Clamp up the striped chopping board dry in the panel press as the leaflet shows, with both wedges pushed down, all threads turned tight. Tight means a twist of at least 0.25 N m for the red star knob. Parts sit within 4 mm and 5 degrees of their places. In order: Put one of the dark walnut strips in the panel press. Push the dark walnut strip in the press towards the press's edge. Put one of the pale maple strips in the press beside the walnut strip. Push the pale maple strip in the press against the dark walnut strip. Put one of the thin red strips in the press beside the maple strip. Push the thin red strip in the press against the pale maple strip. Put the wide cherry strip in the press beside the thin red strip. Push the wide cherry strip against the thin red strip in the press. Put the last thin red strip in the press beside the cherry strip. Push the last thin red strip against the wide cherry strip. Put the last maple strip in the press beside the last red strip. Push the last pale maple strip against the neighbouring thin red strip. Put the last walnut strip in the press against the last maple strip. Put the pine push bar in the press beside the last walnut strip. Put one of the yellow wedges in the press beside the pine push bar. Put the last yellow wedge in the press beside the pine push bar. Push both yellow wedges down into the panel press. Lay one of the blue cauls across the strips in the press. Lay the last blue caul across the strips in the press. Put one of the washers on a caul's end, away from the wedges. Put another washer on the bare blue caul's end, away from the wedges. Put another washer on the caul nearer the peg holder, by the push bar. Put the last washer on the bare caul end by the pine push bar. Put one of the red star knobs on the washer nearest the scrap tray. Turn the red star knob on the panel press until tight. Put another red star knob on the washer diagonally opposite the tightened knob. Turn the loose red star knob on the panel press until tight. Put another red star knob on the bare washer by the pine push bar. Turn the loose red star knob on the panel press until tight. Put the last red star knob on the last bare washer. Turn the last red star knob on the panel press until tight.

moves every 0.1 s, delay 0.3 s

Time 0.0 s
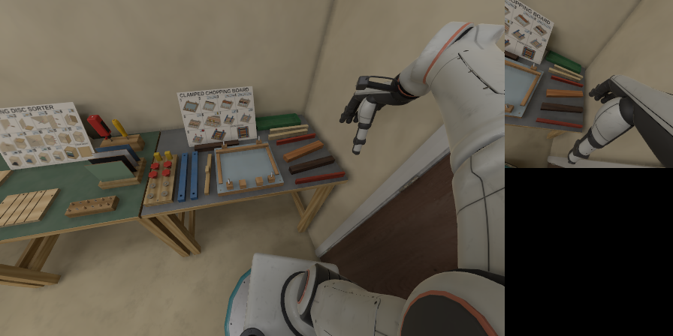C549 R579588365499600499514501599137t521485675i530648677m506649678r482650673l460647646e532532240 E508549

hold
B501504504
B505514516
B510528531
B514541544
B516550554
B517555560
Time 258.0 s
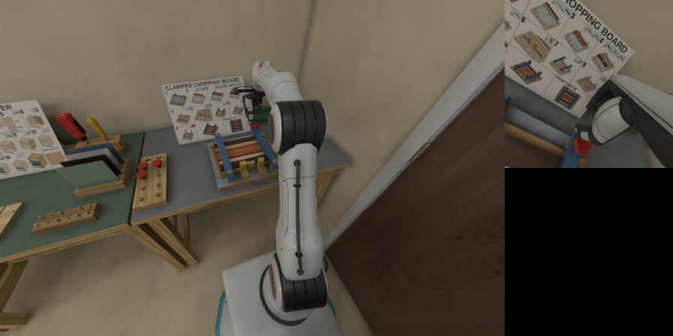C546 R493621456500600499470501595025t529535677i522601678m509562605r486557594l470556585e519548324 E481547

R503501476500495501500t496487502
R493502477500495501500t500484503
R484501481499496500500t505484503
R478501487499496500500t510490502
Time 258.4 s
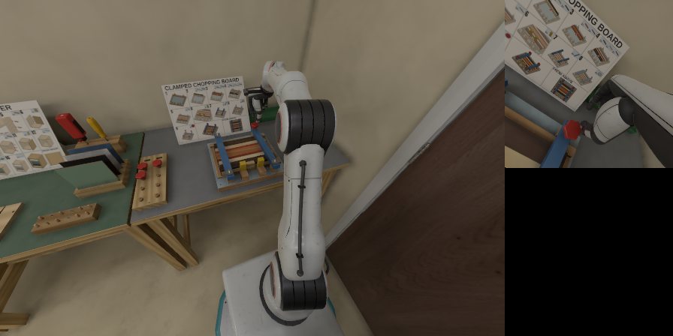C546 R501620453500600501463499593015t518545674i522601678m509562605r486557594l470556585e522546320 E481547

R476501496499496500500t513498501
R478500506499496500500t512506501
R484500514500496500500t508510500
R492500519500495501500t503513500
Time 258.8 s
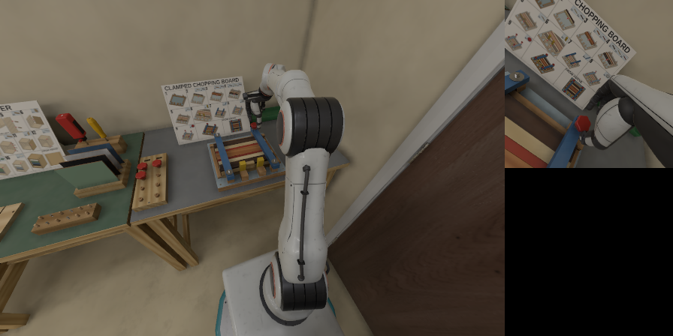C546 R497621446500600501457499590036t512524677i522601678m509562605r486557594l470556585e522543316 E481547

R503500521500495501500t499513499
R514499518501496500500t496511499
R522500509501496500500t492506499
R525500498501495501500t491500499
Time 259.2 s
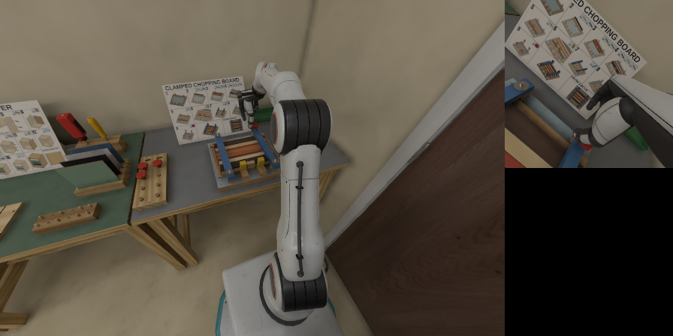C546 R489621451500600500451500587035t529525678i522601678m509562605r486557594l470556585e520547322 E481547

R522500488501495500500t491495500
R514501480500495500500t494489501
R504501476499495500500t498486502
R495501477499496500500t502485502
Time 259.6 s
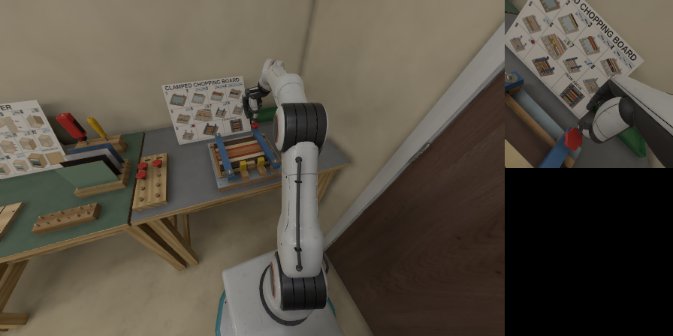C546 R496621455500600500445500584016t525544675i522601678m509562605r486557594l470556585e523551327 E481547

R485501480499496501500t507488502
R479501487499496501500t511494502
R476500495499496500500t512501501
R477500504500496500500t510508500
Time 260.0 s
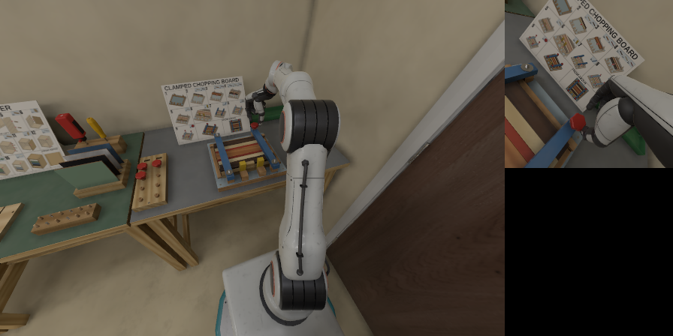C546 R498621448500600501439499579028t511532675i522601678m509562605r486557594l470556585e524546321 E481547

R483500513500496500500t506513500
R492500519500495500500t502515499
R503500522500495500500t497514499
R514500518501495501500t493509499
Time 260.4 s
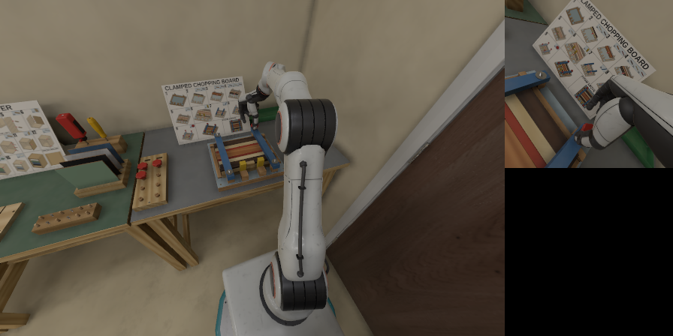C546 R490621445500600500434500575041t524519678i522601678m509562605r486557594l470556585e522546321 E481547

R522500510501495501500t491503499
R524500499501495500500t492498500
R522501489500496500500t493493501
R515501481500496500500t496489502
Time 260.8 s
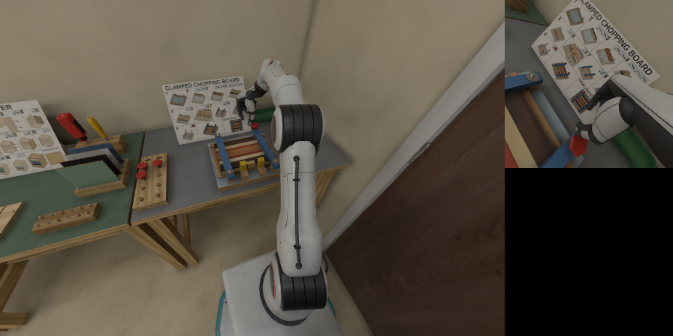C546 R488621453500600500430500571024t529537676i522601678m509562605r486557594l470556585e522553330 E481547

R506501477500496500500t500486502
R496500476499496501500t504486502
R487500478499495501500t509490502
R480500485499495500500t512497501
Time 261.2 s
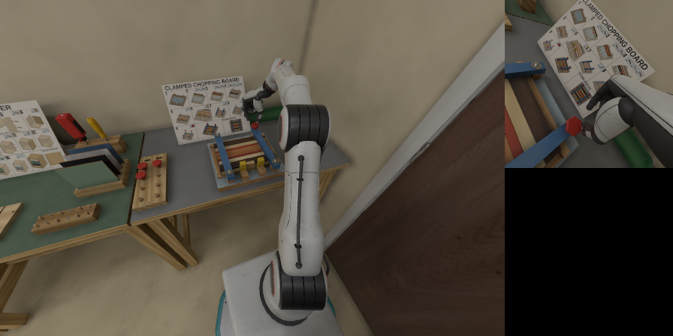C546 R497621452500600501425499566017t517544675i522601678m509562605r486557594l470556585e525552329 E481547

R476500494499496500500t511503500
R476500503499496500500t509509500
R480500512499496500500t505515499
R488499519500496500500t501519499
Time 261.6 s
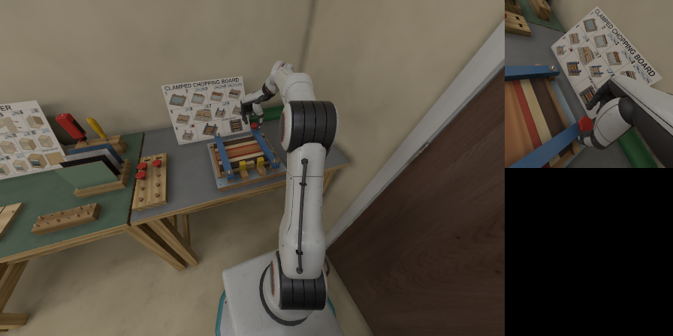C546 R494621443500600501420499560040t517521677i522601678m509562605r486557594l470556585e524548324 E481547

R500499523501495501500t496524498
R513500520501495500500t493516498
R523501511500495501500t493507499
R525500500500495501500t493500500
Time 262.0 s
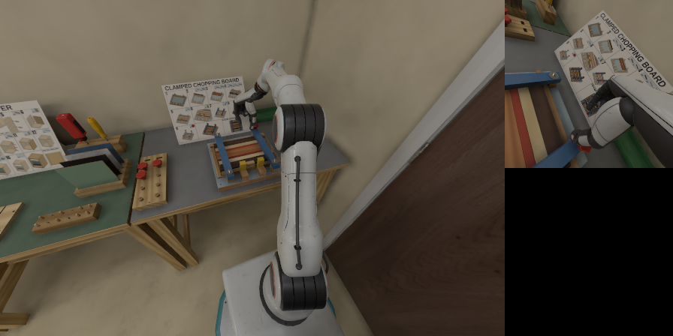C546 R486622446500600499417500556043t532518678i522601678m509562605r486557594l470556585e522553330 E481547

R522500489500495500500t493495501
R519500480500496500500t496488502
R515499473500496500500t500486502
R512501473499497500500t507494504i500494500
